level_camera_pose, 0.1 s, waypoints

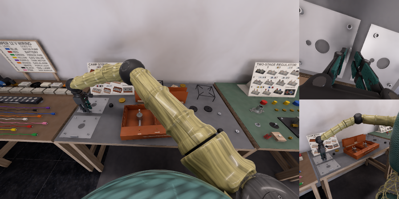R -497 645 591, 0 100 0, -4 0 -100, 25. Base. Head -18 43. Camera 694, 0 68 74, 100 0 0
R376661398500600500496500400025 B500500500 E500500

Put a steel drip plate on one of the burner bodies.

R376666398501600500496500400025 E501500
